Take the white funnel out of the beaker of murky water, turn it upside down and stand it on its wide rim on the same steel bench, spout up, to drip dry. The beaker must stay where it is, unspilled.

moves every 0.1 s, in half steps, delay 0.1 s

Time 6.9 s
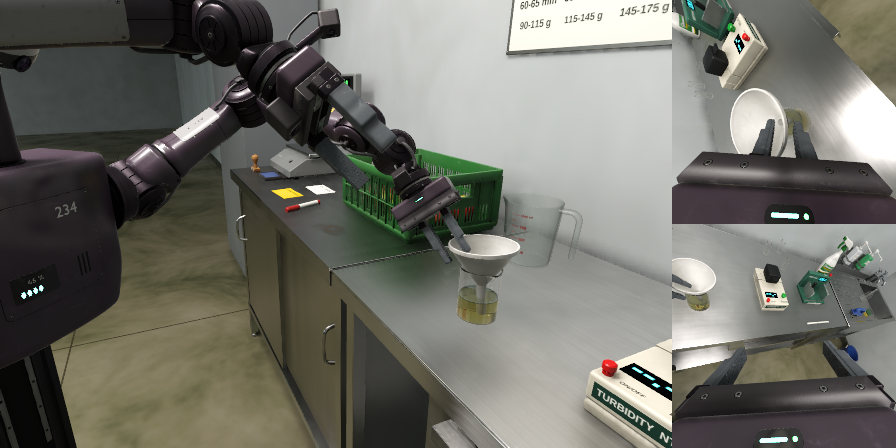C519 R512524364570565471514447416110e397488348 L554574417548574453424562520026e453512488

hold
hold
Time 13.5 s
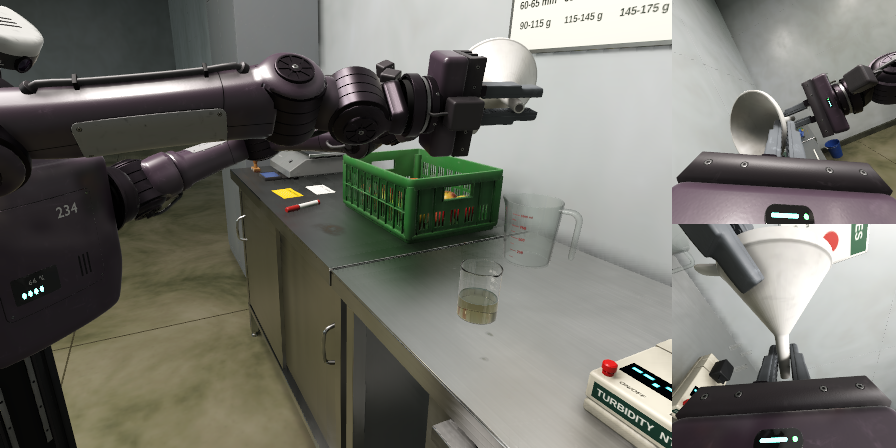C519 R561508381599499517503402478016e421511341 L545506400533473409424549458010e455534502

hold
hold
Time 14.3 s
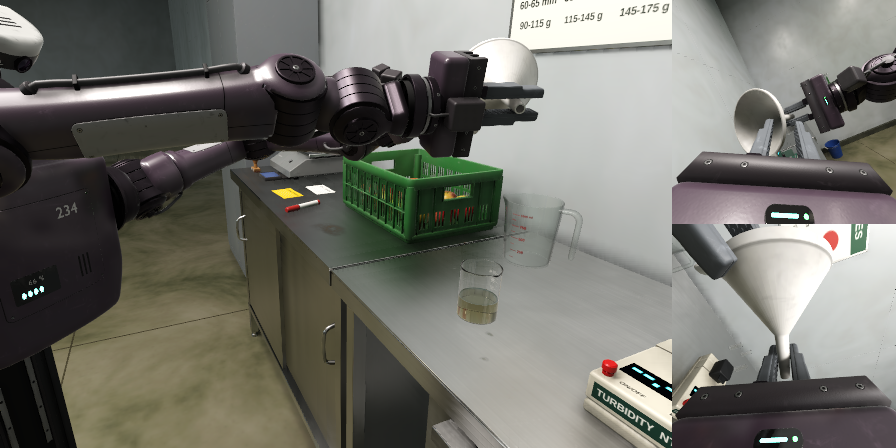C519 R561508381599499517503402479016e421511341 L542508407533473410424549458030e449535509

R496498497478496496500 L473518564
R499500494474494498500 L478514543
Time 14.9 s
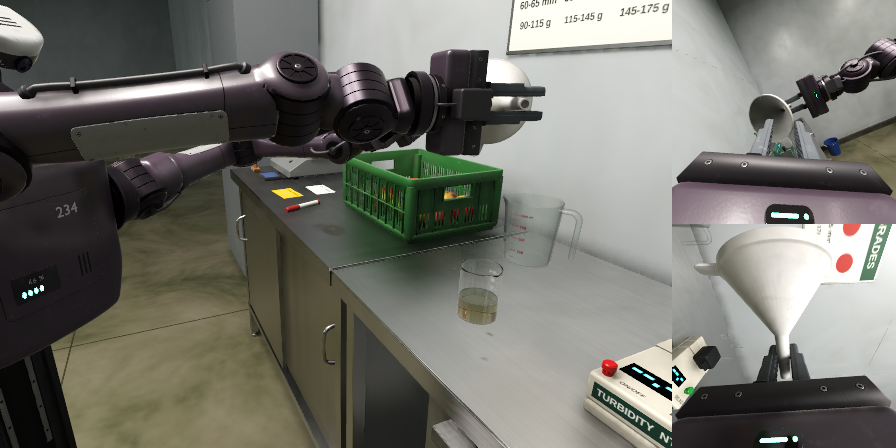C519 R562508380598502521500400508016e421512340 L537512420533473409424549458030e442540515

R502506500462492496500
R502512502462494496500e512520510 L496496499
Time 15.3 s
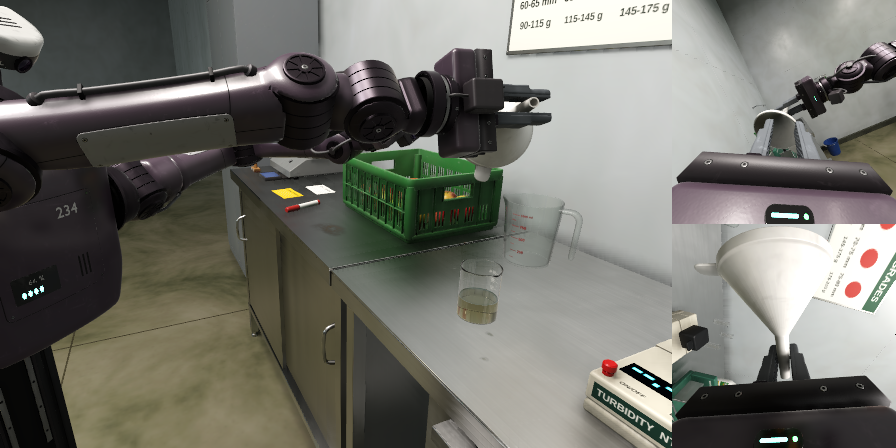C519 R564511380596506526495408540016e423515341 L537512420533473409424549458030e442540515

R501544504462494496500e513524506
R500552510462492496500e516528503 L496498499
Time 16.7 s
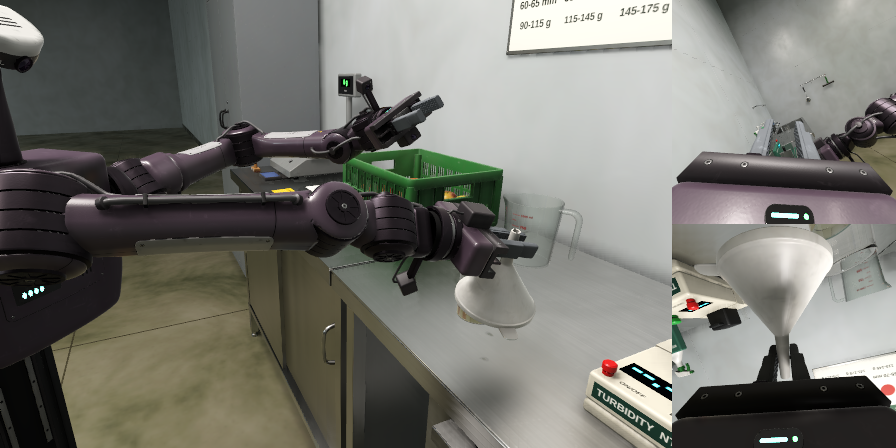C519 R568560387593524528475485596016e431535341 L537512420533473409424549458030e442540515

R496562497476496496500e509546506
R494560497488498498500e509544506
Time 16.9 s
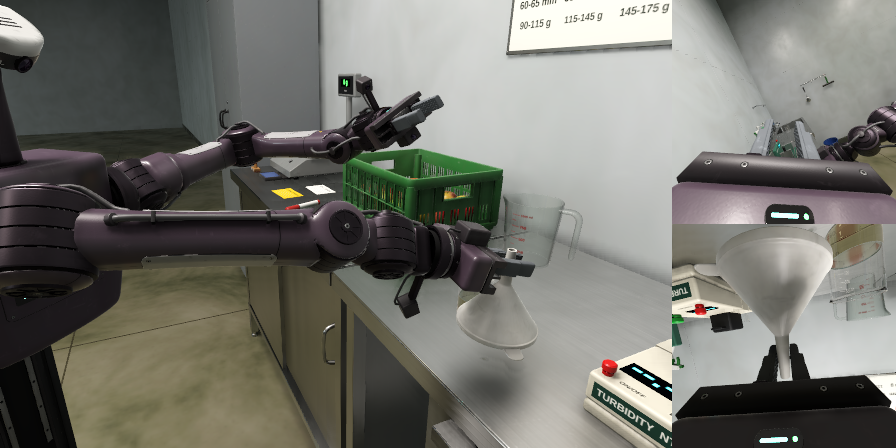C519 R568567387593526527472497596016e432539341 L537512420533473409424549458030e442540515

R495546495
R494530499
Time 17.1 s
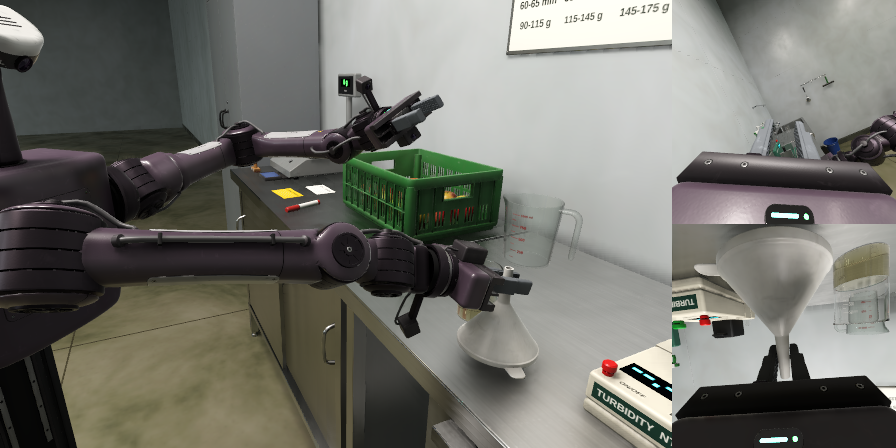C519 R568574386593526527472501596016e432542341 L538512420533473409424549458030e442540515

R494518501
R494510499
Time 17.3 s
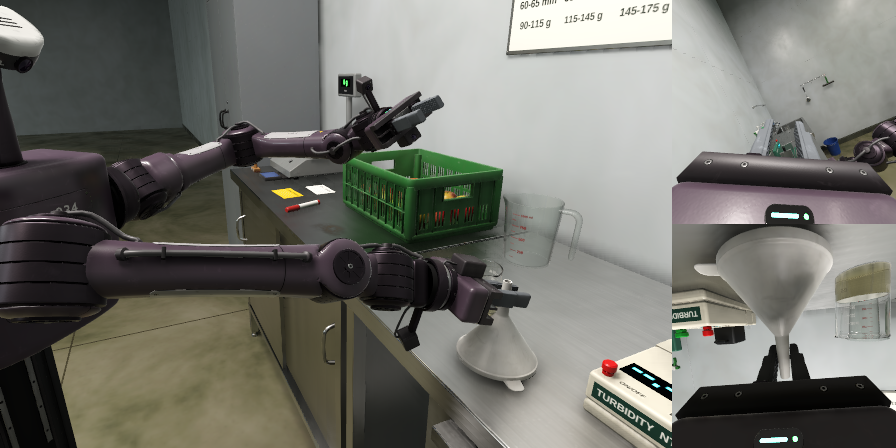C519 R568577386593526527472500596016e433543341 L538512420533473409424549458030e442540515

R496504497
hold
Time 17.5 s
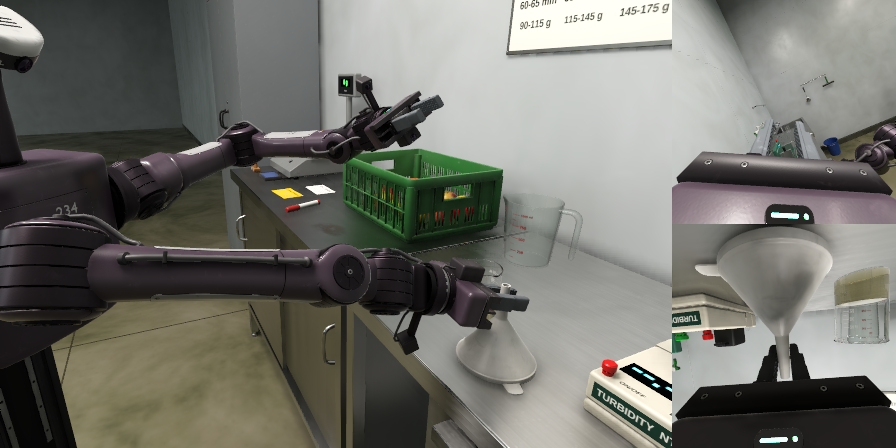C519 R568578386593526527472500596016e433544341 L537512420533473409424549458030e442540515

hold
R496502499500500500518
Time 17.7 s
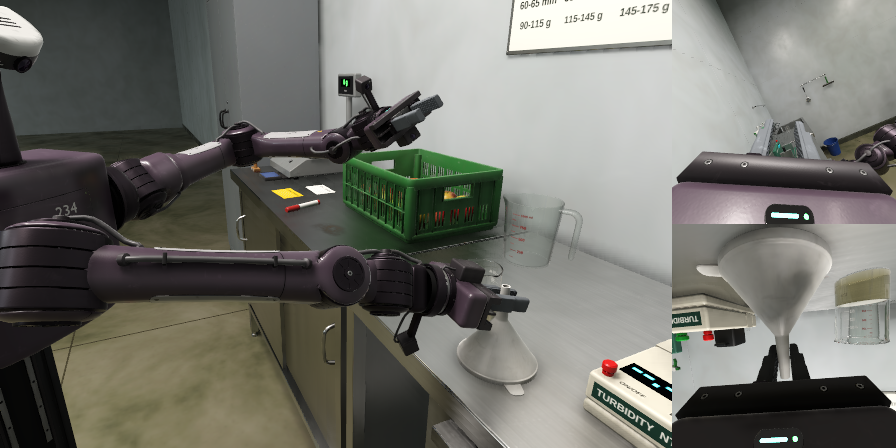C519 R568578386593526527472500596016e433544341 L537512420533473409424549458030e442540515

hold
hold
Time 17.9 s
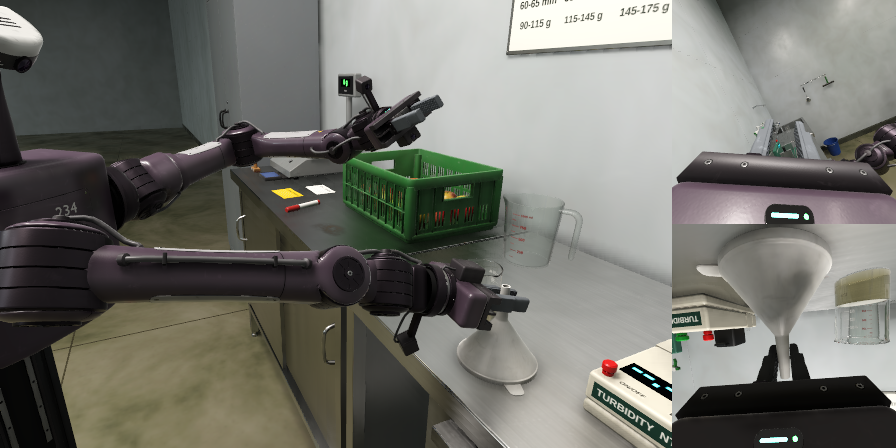C519 R568578386593526527472500596016e433544341 L537512420533473409424549458030e443540515

hold
R496496497500500500500
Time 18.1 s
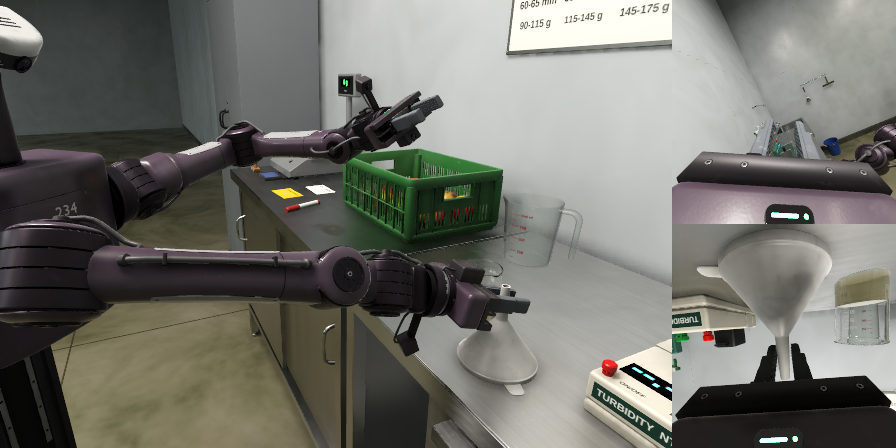C519 R568579387593526527472500596033e433544341 L538512420533473409424549458030e443540515

hold
R492492497500500500516
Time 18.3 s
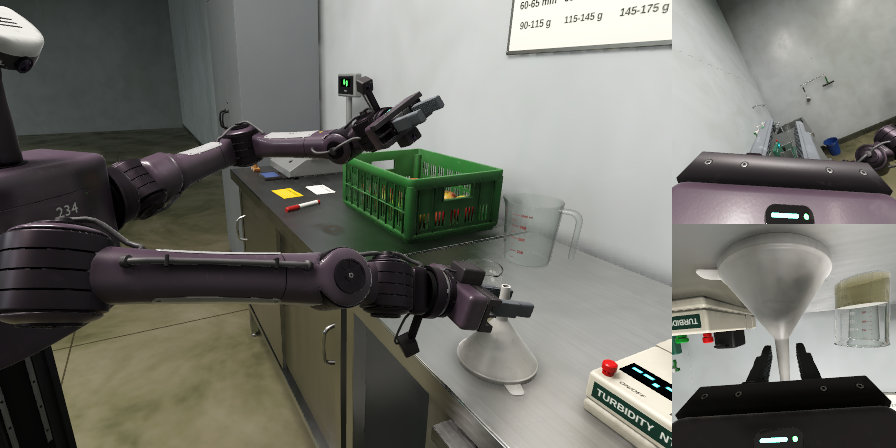C519 R568579386593526527472500596034e433544341 L538512420533473409424549458030e442540515

R481484495
R465470490
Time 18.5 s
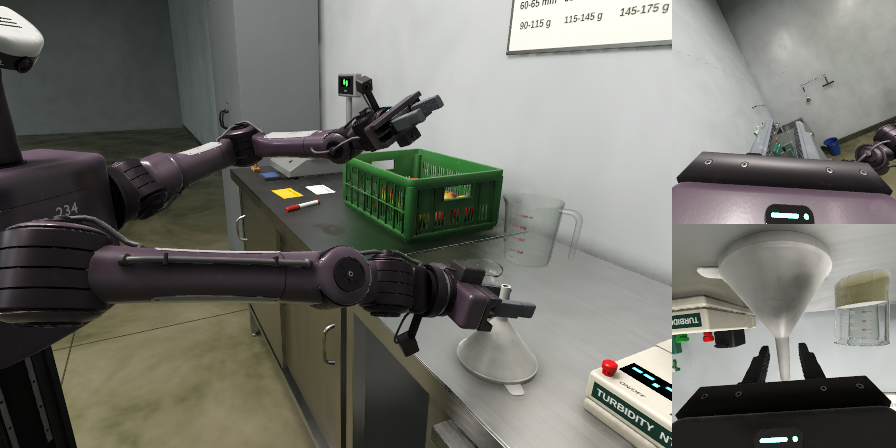C519 R567578386593527527472500596050e432542339 L537512420533473409424549458030e442540515

R452456486
R442448482
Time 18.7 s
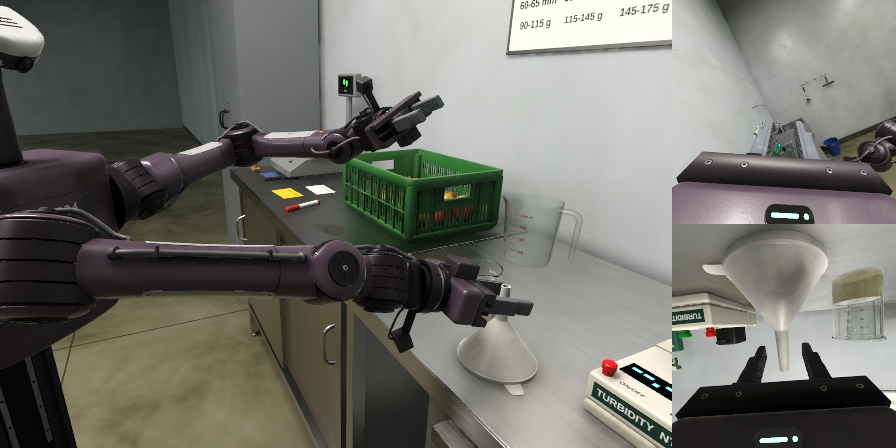C519 R563574385593527527472501596050e430536333 L538512420533473409424549458030e442540515

R438444481
R440446484
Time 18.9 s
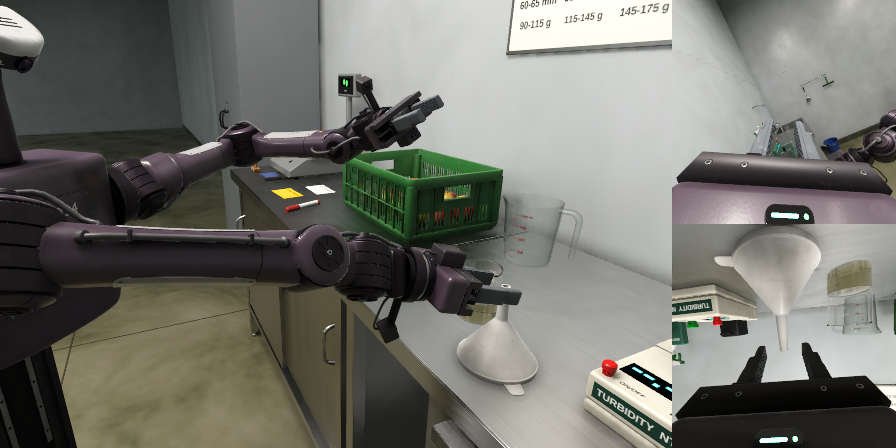C519 R557568383593526527472500596050e426530326 L537512420533473409424549458030e442540515

R453458488
R467470490
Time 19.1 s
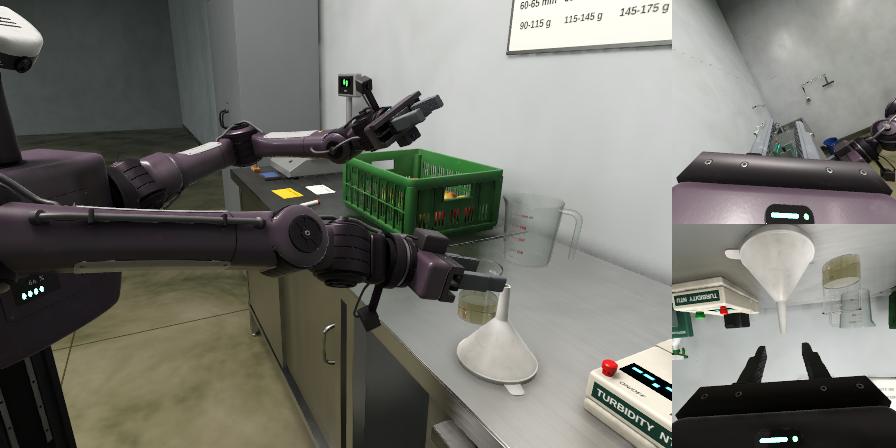C519 R551563381593526527472501596050e423526322 L537512420533473409424549458030e442540515

R481484495
R492494497
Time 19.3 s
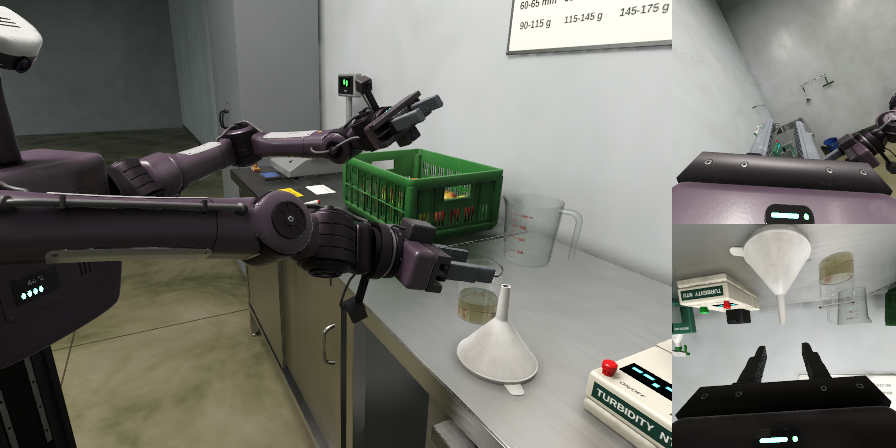C519 R548560381593526527472500596050e421524320 L537512420533473409424549458030e443540515

hold
hold
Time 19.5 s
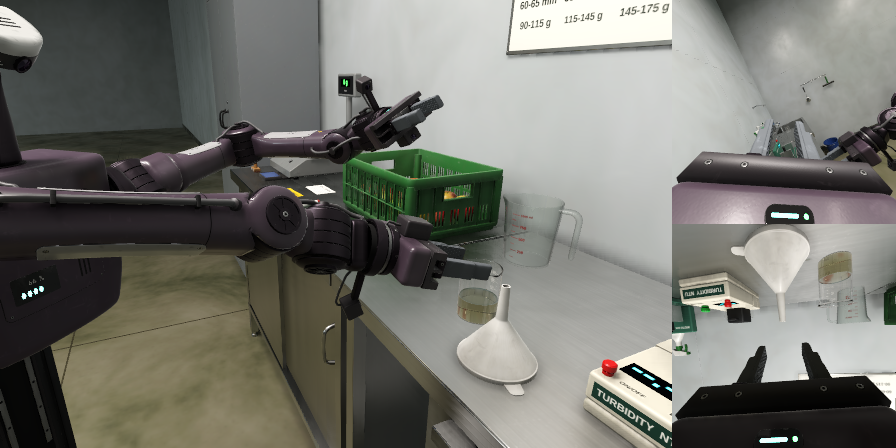C519 R548560381593527527472500596050e421524320 L538512420533473409424549458030e443540515

hold
hold
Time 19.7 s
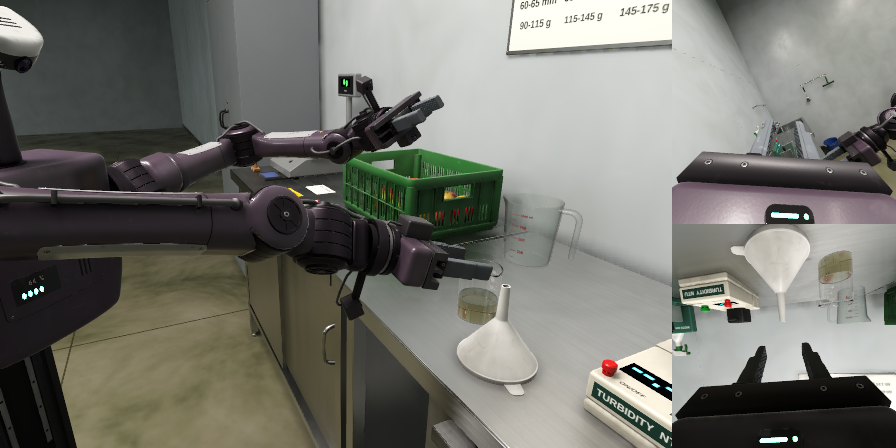C519 R548560381593527527472500596050e421524320 L538512420533473409424549458030e443540515

hold
hold
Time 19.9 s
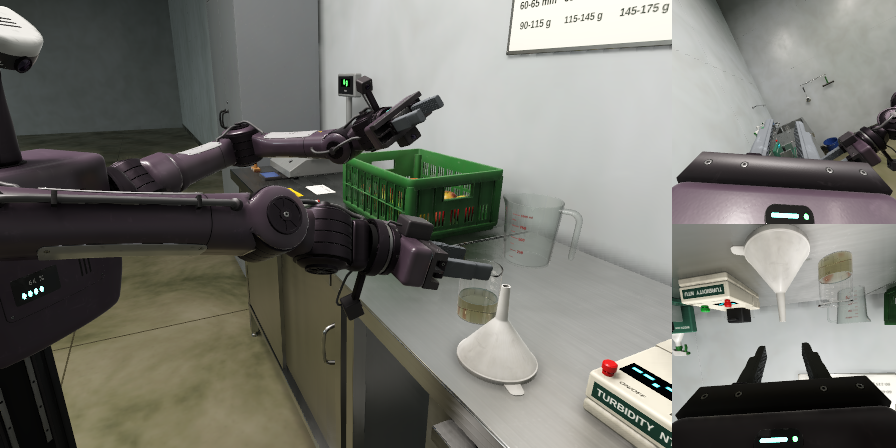C519 R548560381593527527472500596050e421524320 L537512420533473409424549458030e442540515

hold
hold
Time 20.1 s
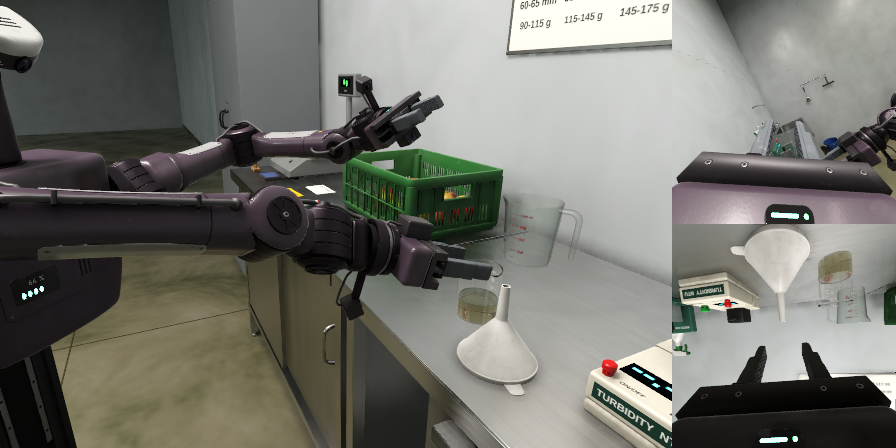C519 R548560381593527527472500596050e421524320 L537512420533473409424549458030e442540515

hold
hold
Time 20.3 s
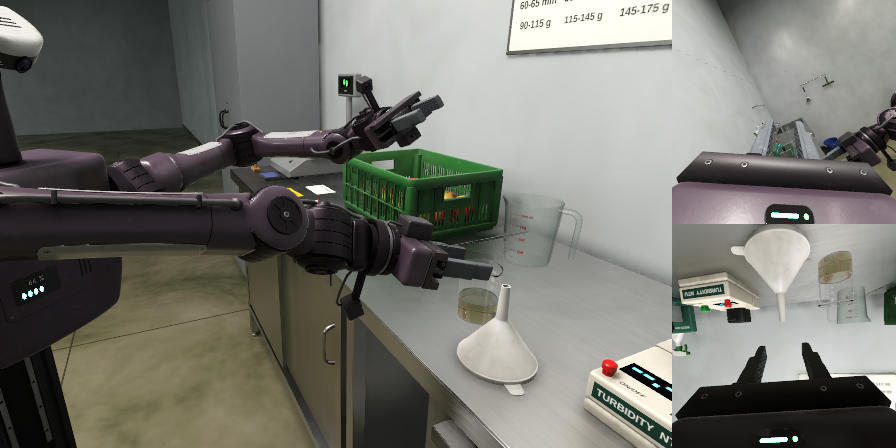C519 R548560381593527527472500596050e421524320 L537512420533473409424549458030e442540515

hold
hold
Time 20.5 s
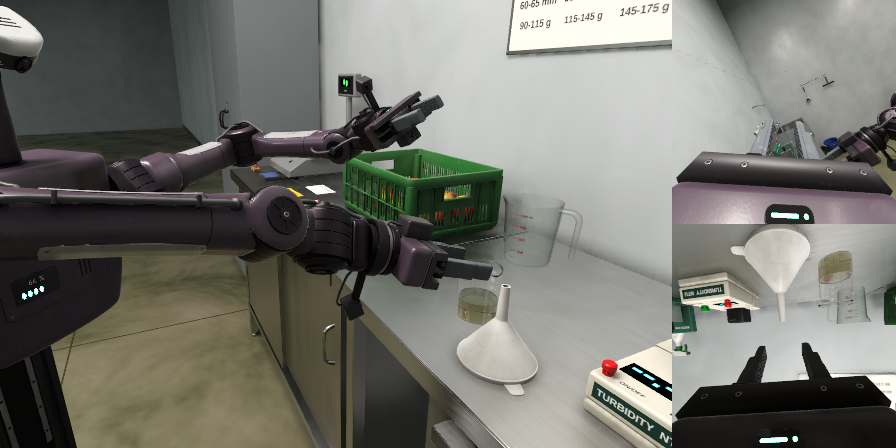C519 R548560381593527527472500596050e421524320 L537512420533473409424549458030e442540515

hold
hold
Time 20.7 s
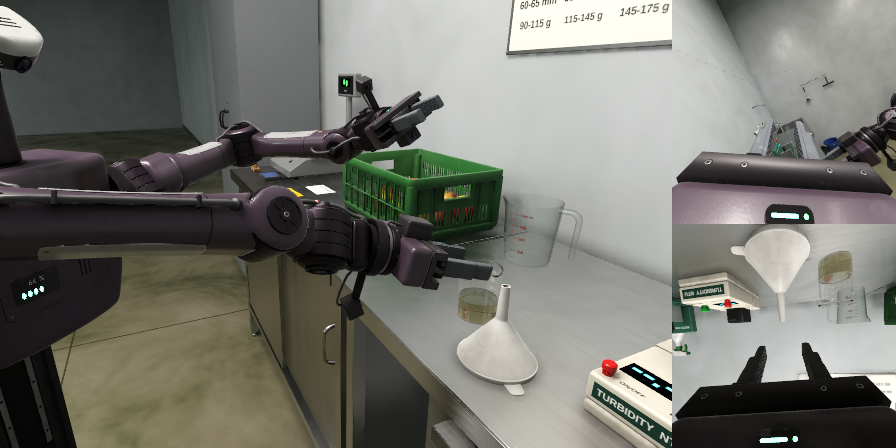C519 R548560381593527527472500596050e421524320 L537512420533473409424549458030e442540515

hold
hold
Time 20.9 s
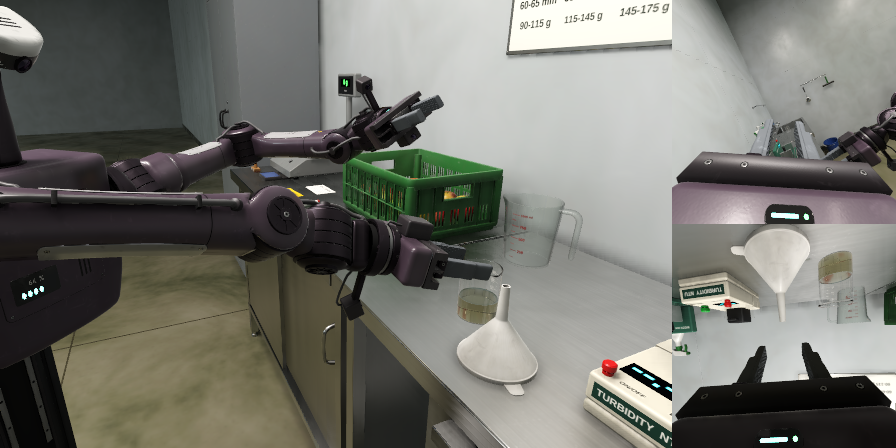C519 R548560381593527527472500596050e421524320 L537512420533473409424549458030e442540515

done
